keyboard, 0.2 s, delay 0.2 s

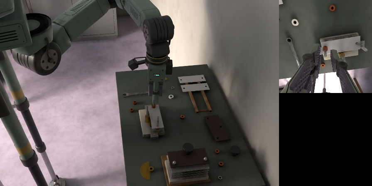R 47 655 685, 0 100 0, -5 0 -100, 21. Base. Camera 1528, -1 69 73, 100 1 0

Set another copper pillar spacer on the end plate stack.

> d34 f25 s8 z3
